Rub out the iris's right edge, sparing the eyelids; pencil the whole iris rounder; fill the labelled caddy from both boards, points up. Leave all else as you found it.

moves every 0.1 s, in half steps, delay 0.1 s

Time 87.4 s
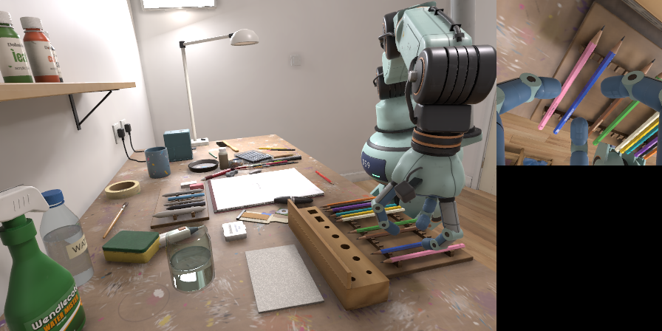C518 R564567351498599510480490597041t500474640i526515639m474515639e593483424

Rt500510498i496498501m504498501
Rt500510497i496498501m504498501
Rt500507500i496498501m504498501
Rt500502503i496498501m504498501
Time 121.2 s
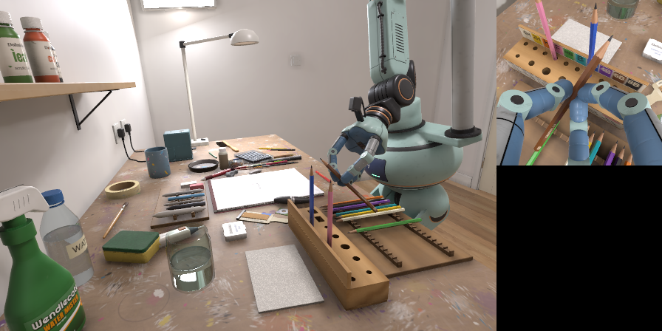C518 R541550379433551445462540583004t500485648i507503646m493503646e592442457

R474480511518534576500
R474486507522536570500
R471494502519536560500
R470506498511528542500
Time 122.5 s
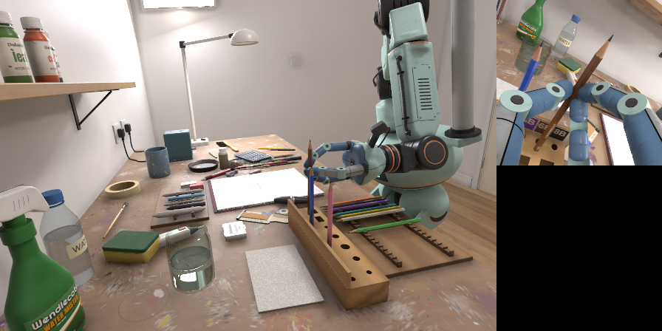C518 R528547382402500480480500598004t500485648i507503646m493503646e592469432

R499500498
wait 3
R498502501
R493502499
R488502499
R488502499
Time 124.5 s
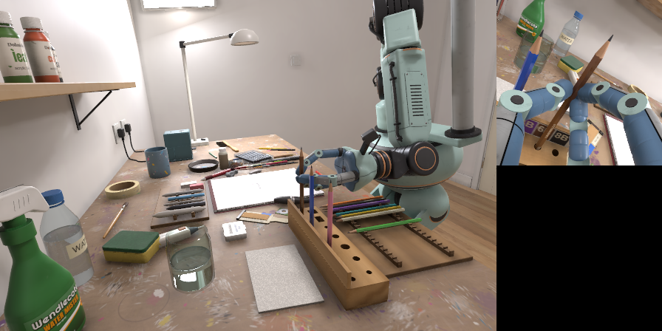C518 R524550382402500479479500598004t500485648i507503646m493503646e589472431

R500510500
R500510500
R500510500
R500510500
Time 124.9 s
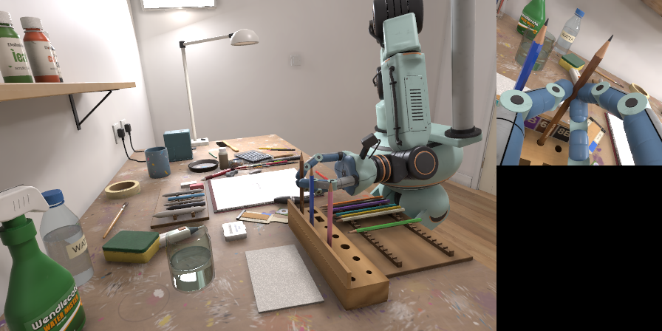C518 R524552382402500479479500598004t500485648i507503646m493503646e589473431

R500510500
R500510500
R500510500
R500510500
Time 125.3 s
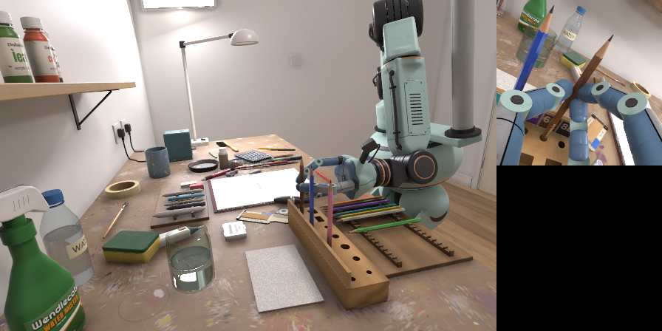C518 R524555382402501479479500598004t500485648i507503646m493503646e589475430

hold
hold
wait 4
R501498502
hold
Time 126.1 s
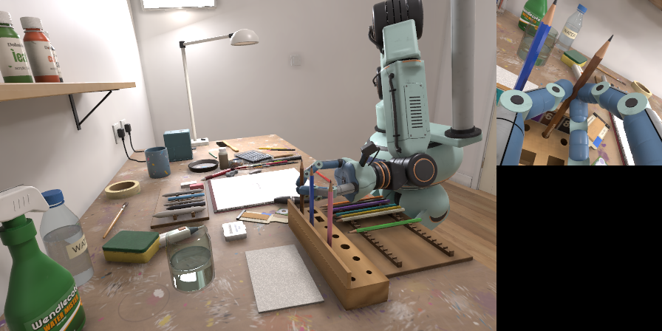C518 R524556382402501479479500598004t500485648i507503646m493503646e588476429

R500500500
hold
Rt500495499i504502500m496502500
hold
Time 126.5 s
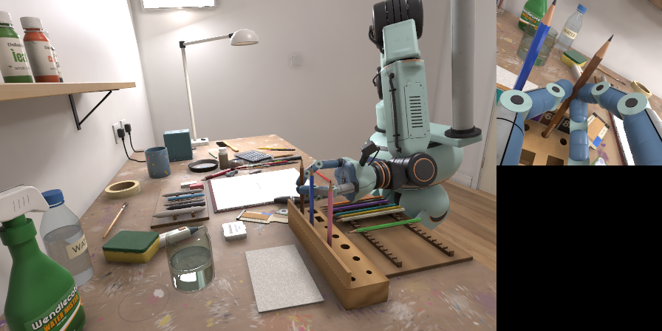C518 R524556382402501479479500598004t500484648i507503646m493503646e588476429

Rt500495499m496502500
Rt500494499i504503500m496503500
Rt500498500
Rt500501500i501501501m499501501
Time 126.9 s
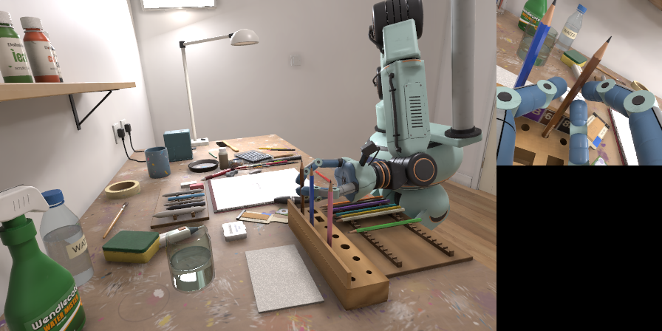C518 R524556382402501479479500598016t500477647i511506646m489506646e588476429

Rt500503500
Rt500503500i500500501
hold
hold
R515498503
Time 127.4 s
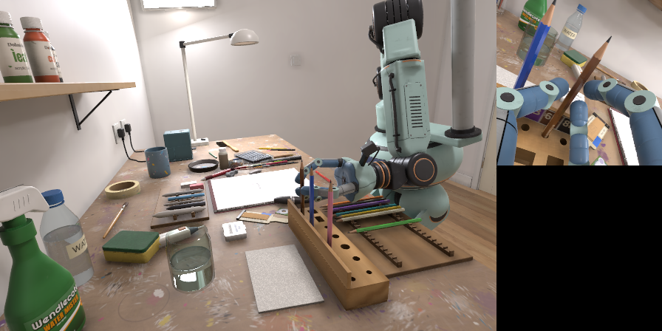C518 R524556382402501479479500598015t500480647i512506647m488506647e588476429

R531498506499500498500
R545496508497494490500
R554496508493488479500
R542498502489480463500
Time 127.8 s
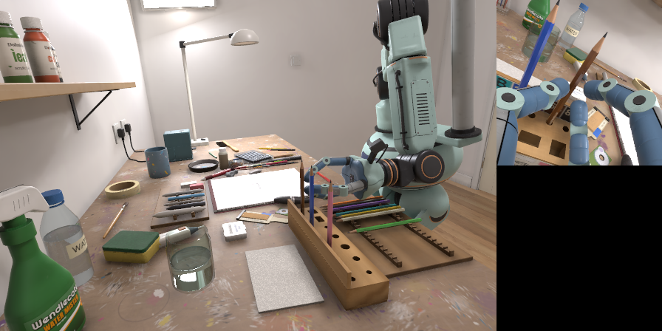C518 R530556383403504477477502597015t500481647i512507647m488506647e591473430

R528504497485472447500
R520506494481470435500
R521508493481472426500
R527510490485474422500
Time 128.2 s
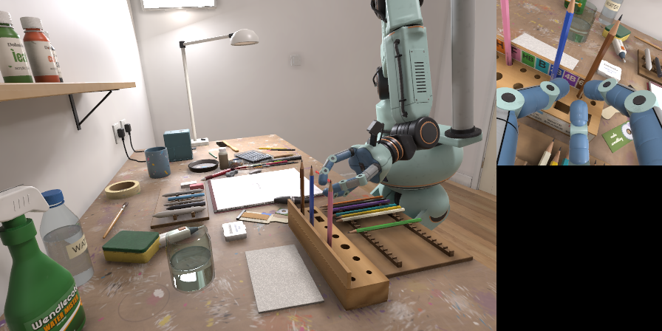C518 R538557382416533458464523590015t500481647i512507647m488506647e592456441

R529508487492478421500
R527508488500482428500
R526508486508482434500
R525510487518484440500
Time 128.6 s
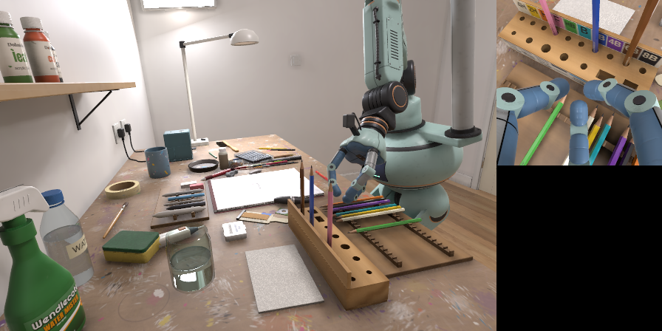C518 R546560379453568444471548582015t500481647i512507647m488506647e589444457

R523512488532486445500
R527512483544486451500
R530512480555488464500
R526514484561492479500
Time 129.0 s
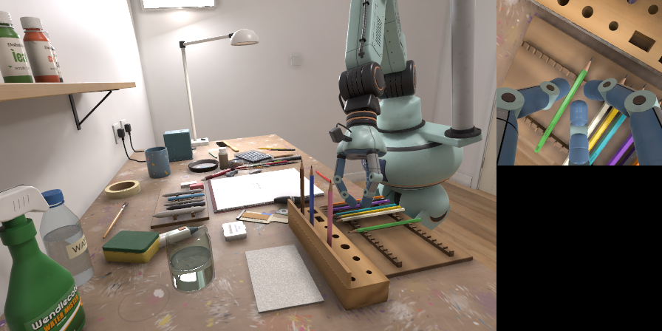C518 R553563377490590458480539590015t500481647i512507647m488506647e586445457

R522514486563496491500
R518512488554500499500
R513508491537502505500
R507504496521502505500
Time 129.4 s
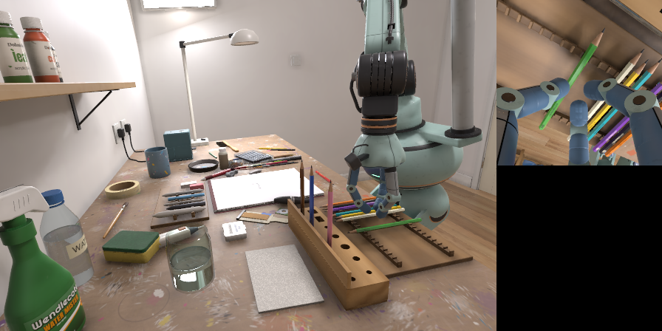C518 R558566375501600501480499598015t500481647i512507647m488506647e587458442

hold
R500502500
hold
hold
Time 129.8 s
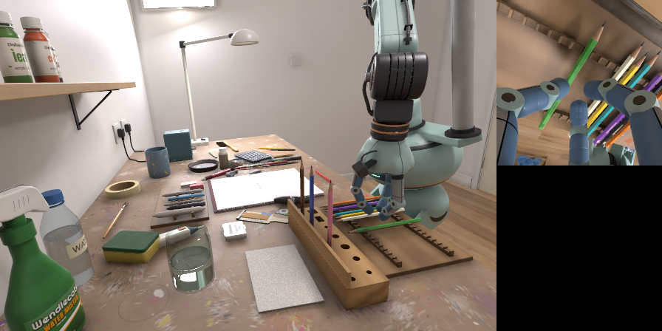C518 R559567375498599510481490598015t500481647i512507647m488506647e588462439

Ri498499500m502500500
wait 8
R500510500
R500522500
R500530500
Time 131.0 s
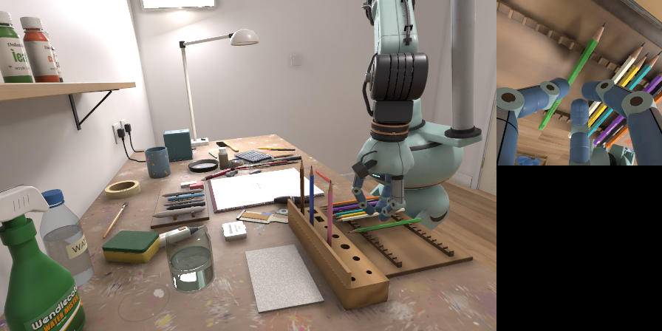C518 R559568375498599510481490598012t500481647i510505647m490506647e588462438

R499532498
R500528500
R500518500
R500508500
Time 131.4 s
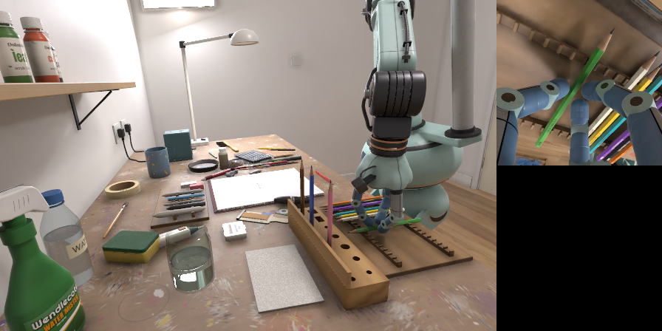C518 R559574375499599510481490598012t500481647i510506647m490506647e587466436

hold
hold
Rt500508499i495498499m505497499
hold
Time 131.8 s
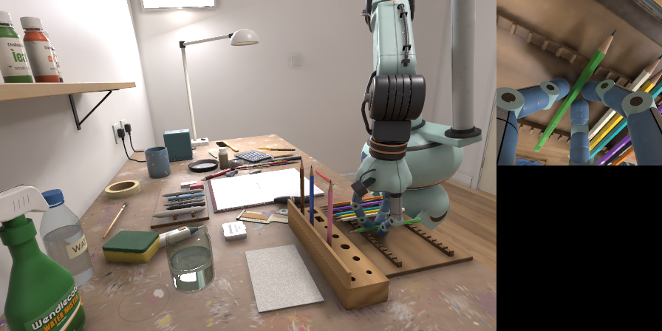C518 R559575375498599510481490598012t500481647i510505647m490506647e587466436

Rt500508499
Rt500508498i495496497m504496497
Rt500509498i493494495m506494496
Rt500510497i493493495m507492495
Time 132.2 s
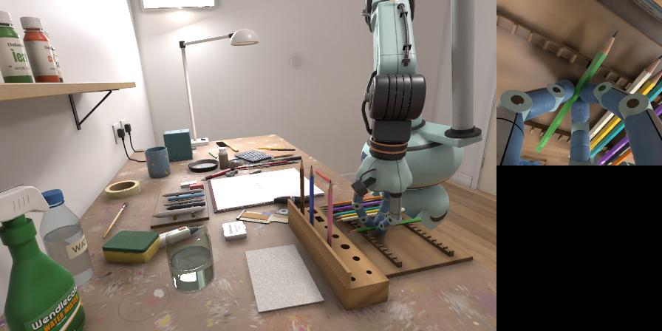C518 R559575375498599510481490598005t500486648i507505647m493505646e587466436

Ri494492495m506491495
Ri494491495m506491495
Rm506490495
hold
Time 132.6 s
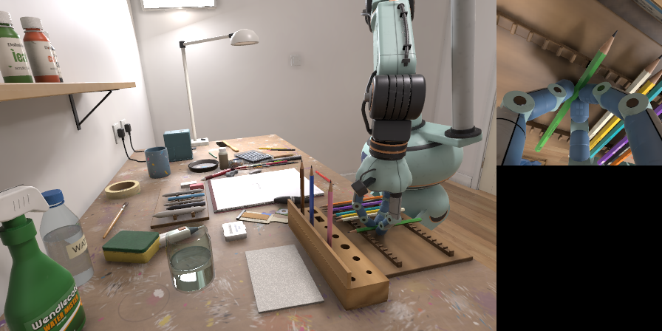C518 R559575375498599510481490598004t500486649i507504646m493504646e587466436

hold
R500490500
R499474498497498499500
R494458497484496500500
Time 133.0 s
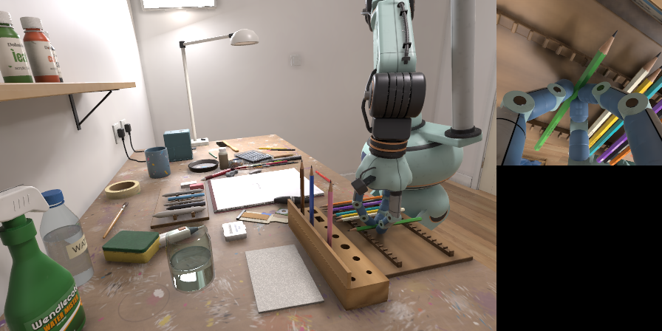C518 R559574375499600510481490598003t500485649i507504646m493503646e587466437

R486448496468492499500
R483452493451490501500
R479462491438488508500
R476468490436490520500
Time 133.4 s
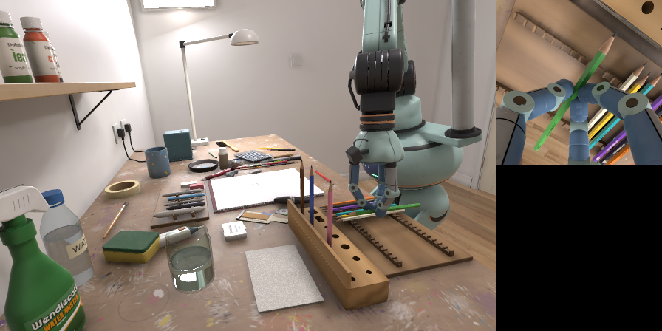C518 R556564372498598481474518595003t500485649i507503646m493503646e587454446

R477468487441494529500
R476470488448496543500
R469470489455500556500
R475470486463504563500
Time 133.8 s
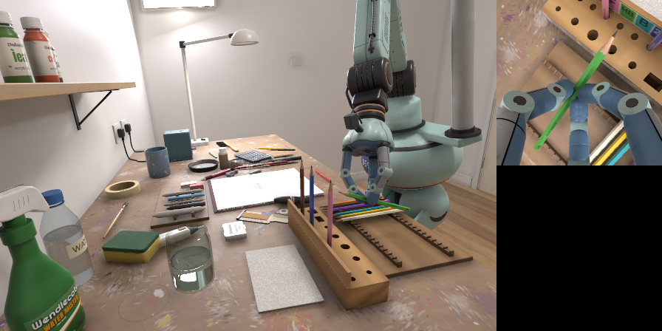C518 R550556369476578442460546579003t500485649i507503646m493503646e588444458

R473474487474510570500
R476476488485514574500
R477478487493518576500
R479480486498522576500
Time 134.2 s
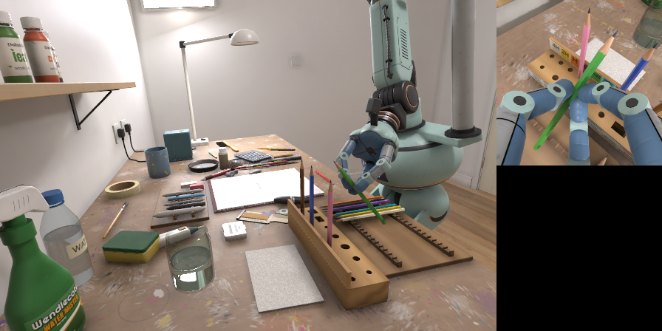C518 R543549366439544435444533576003t500485649i506503646m493503646e591446452

R480482484500526572500
R476490481503528564500
R471502479500526552500
R474512480499516532500
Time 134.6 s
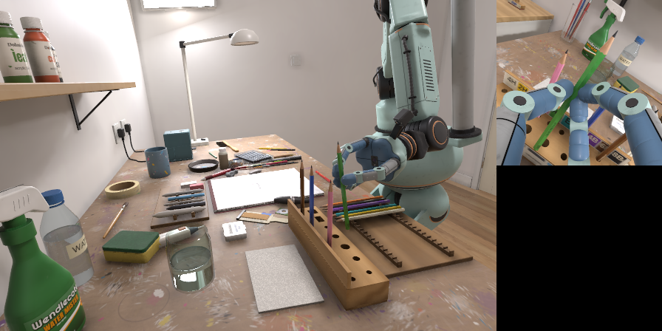C518 R537545363414508449449505586003t500485649i506503646m493503646e593461437

R478516484
R486510491
hold
hold
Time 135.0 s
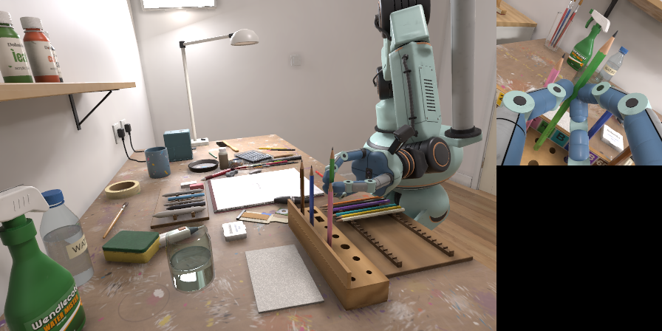C518 R532546360412499453453500588003t500485649i506503646m493503646e592471431

hold
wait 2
R496502497
R493502495502500499500
R491502496
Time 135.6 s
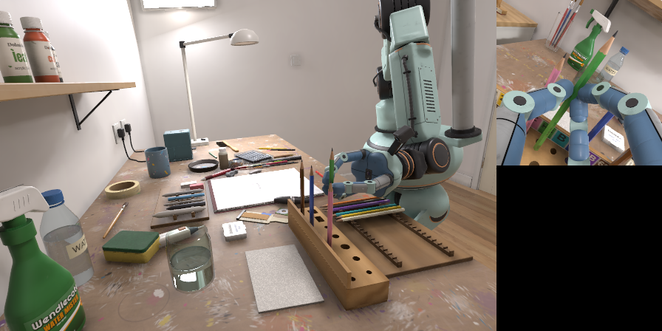C518 R532547360412500453453500588003t500485649i506503646m493503646e592471430

R491500496502500499500
R490502494
R488502495502500499500
R492504498
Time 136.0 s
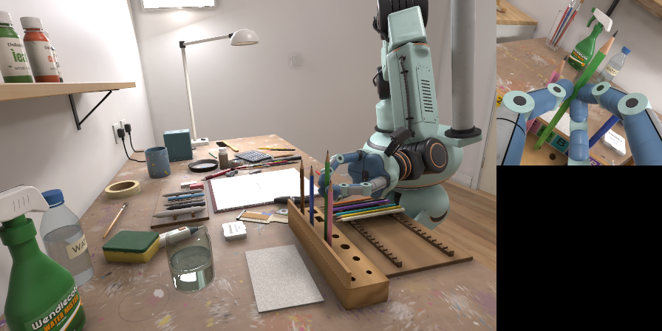C518 R530547359412501453453499588003t500485649i506503646m493503646e591471431

R495504498
R497506499
R497506499
R498506501
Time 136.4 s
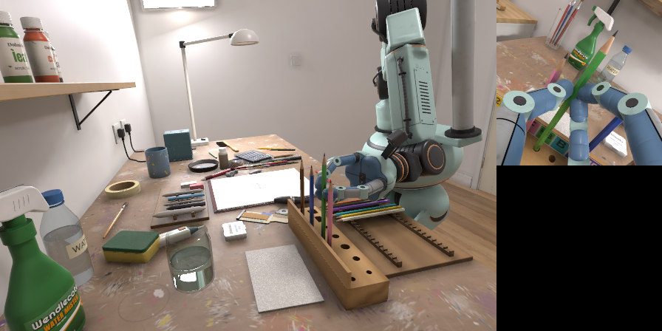C518 R529548358412501453453499588003t500485649i507503646m494503646e590472430

R500500500
hold
hold
hold
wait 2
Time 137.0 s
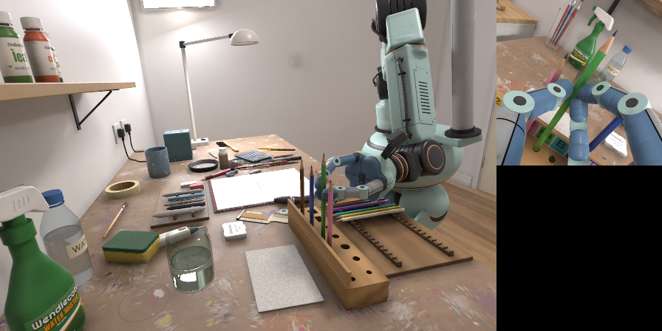C518 R529548358412501453453499588003t500485649i507503646m494503646e590472430

R504494503
R510490506
R516490509
R516494509
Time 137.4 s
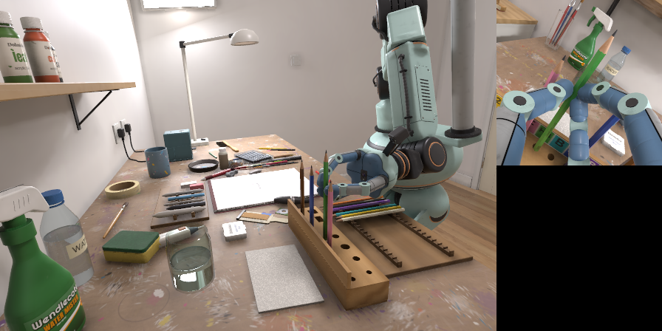C518 R530547359412501453453499588003t500485649i507503646m494503646e591471431

R510496506
hold
hold
hold
R499502498
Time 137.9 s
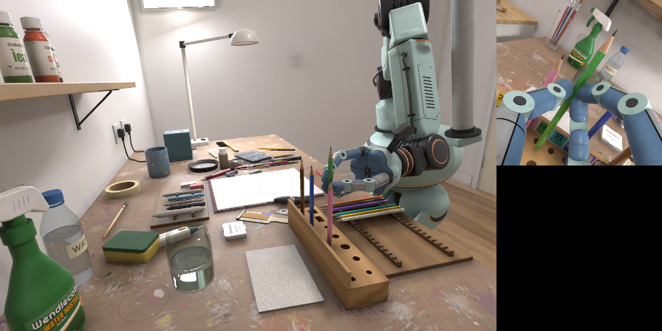C518 R532546360412501453453499588003t500485649i507503646m494503646e592469431

R495502496
R491502496
R490504494500502500500
R490504494
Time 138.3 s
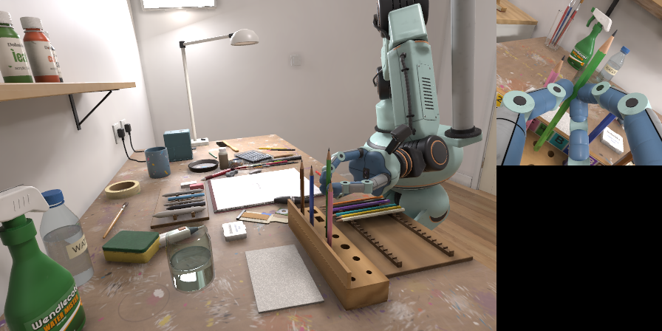C518 R531546360411501453453499589003t500485649i507503646m494503646e591470431

R491504496
R492504498
R494506497
R496506497
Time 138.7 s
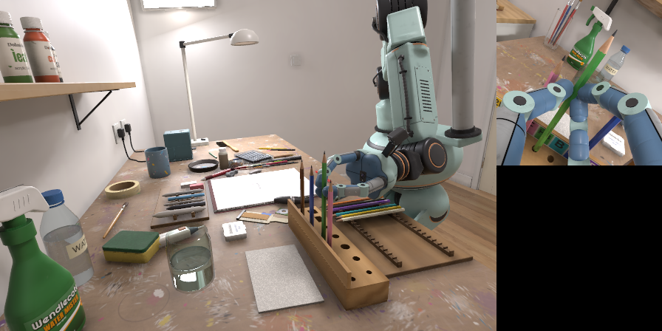C518 R529547359411501454454499589003t500485649i507503646m494503646e591472431

R497506499
R498504501
R500506500
R500508500
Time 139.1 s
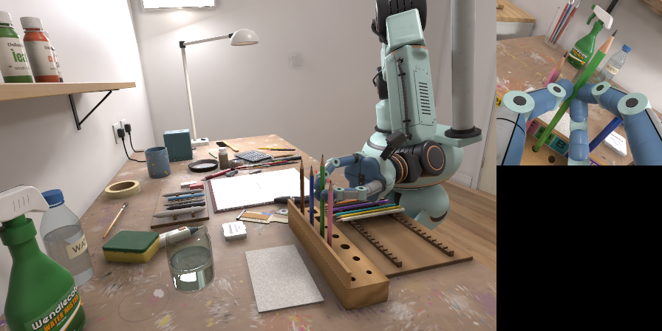C518 R528548358411501454454499589003t500485649i507503646m494503646e590473430

R500510500
R500510500
R500510500
R500508500
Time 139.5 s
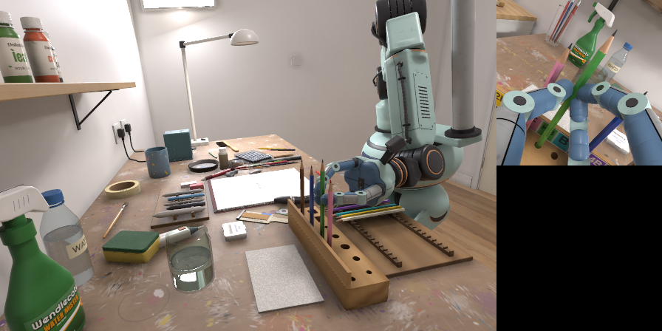C518 R528551358411501454454499589003t500485649i507503646m494503646e590474430

R500510500
R500510500
R500510500
R500510500
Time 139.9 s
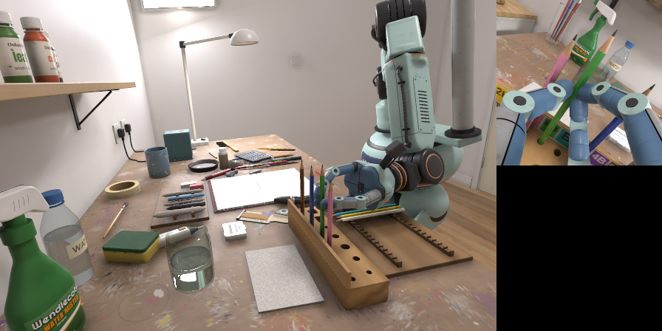C518 R528553358411501454454499589003t500485649i507503646m494503646e590476429

R500510500
R500510500
R500510500
R500508500
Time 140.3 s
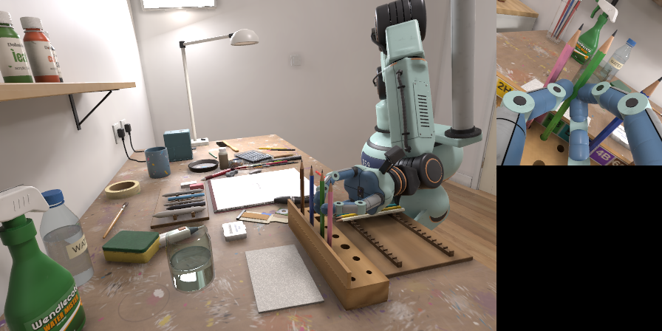C518 R528555358411501454454499589003t500485649i507503646m494503646e589478428

hold
hold
Rt500504498i500499499m500498499
Rt500495499i504502500m496502500
Rm496502500
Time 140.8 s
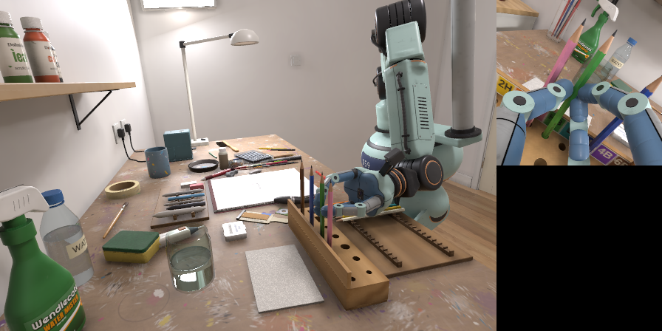C518 R528556358411501454454499589004t500485649i507503646m493503646e589479428

Rt500495499i504502500m496502500
Rt500494499i504502500m496502500
Rt500498499i502502500m498502500
Rt500501500i501501501
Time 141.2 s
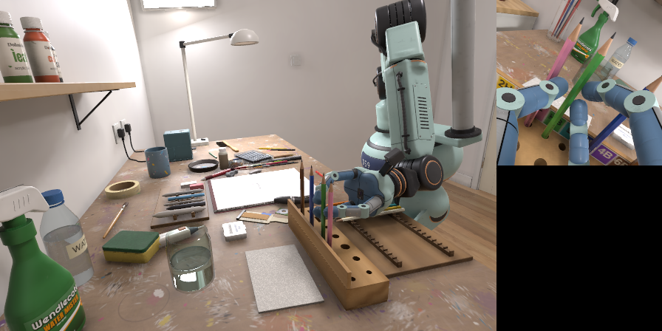C518 R528556358411501454454499589015t500478648i511506646m489506646e589479428

Rt500503500
hold
Rt500502499
hold
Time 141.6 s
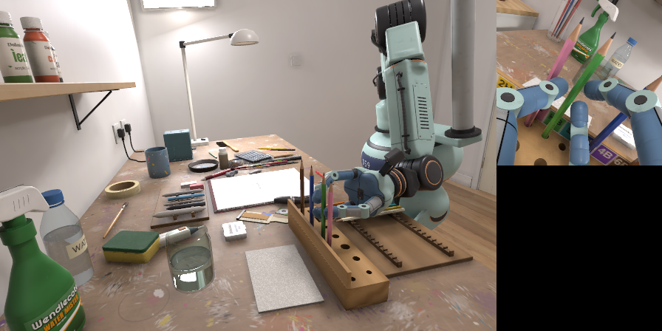C518 R528556358411501454454499589016t500480647i512507647m488507646e589479428

hold
Rm500500501
R506498503
R519498510
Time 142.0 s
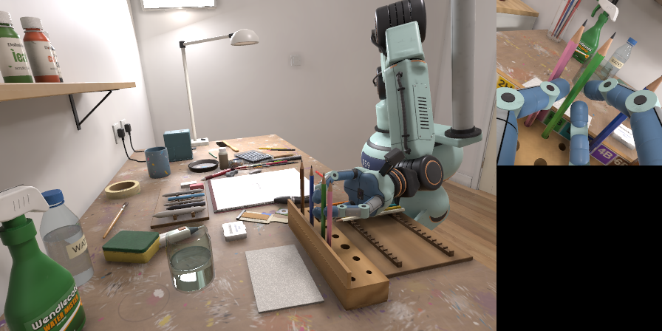C518 R528556358411501454454499589015t500481647i512507647m488507646e589479428

R535498520500496496500
R552496529500492487500
R555496534498486471500
R546502532498480454500
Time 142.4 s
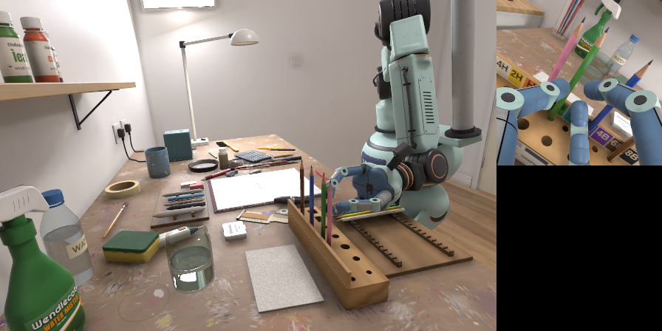C518 R536555362413505451451502587015t500481647i512507647m488507647e592473429

R543506534498476437500
R548510538499476426500
R553512540501482420500
R558512541505486416500
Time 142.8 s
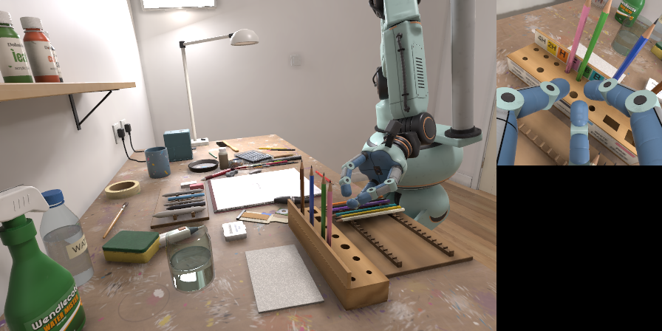C518 R547558370432538438443526578015t500481647i512507647m488507647e592454443

R558510541512490421500
R553510540520494435500
R553510535525496441500
R556514538536500444500
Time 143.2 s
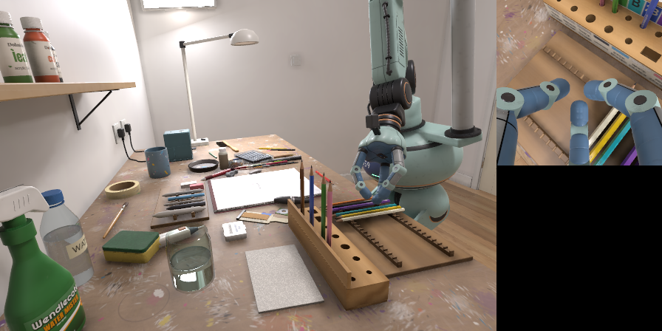C518 R561561379467572438460548578015t500481647i512507647m488507647e592441459

R560516545553504447500
R564516543562504458500
R559514539564504475500
R545514533558504490500
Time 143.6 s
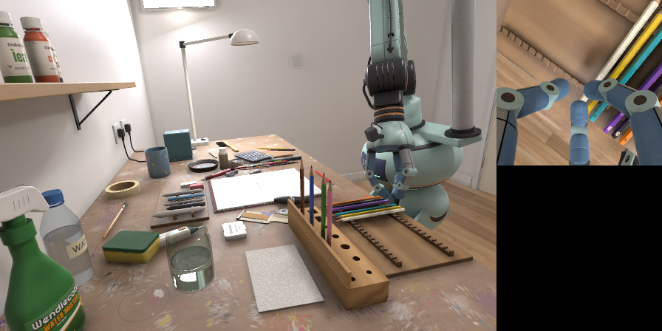C518 R575565389497595468477530592015t500481647i512507647m488507647e593439461

R534510525549502499500
R524508519538502503500
R516506512525502505500
R507502505514500504500
